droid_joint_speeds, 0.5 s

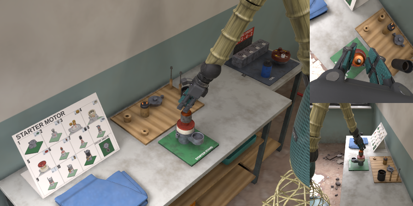R joints 157 3 2 134 67 8 118, 634 -236 231, 44 -6 -89, -13 -99 0, 35. Torso joints 612. Camera 689 1177 1358, 4 -78 -62, -100 -5 0

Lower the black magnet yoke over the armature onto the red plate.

[0.17, -0.42, -0.24, -0.03, -0.13, -0.53, 0.26, 0.69, 0.001]
